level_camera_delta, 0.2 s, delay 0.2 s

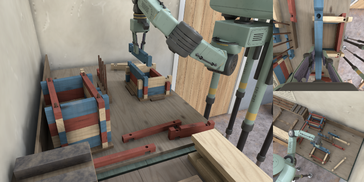R 17 276 971, -1 100 0, 93 1 37, 19. Base. Camera 1340, 1 47 88, 100 -1 0

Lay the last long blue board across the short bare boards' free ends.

R581540550501501499490 B500500500
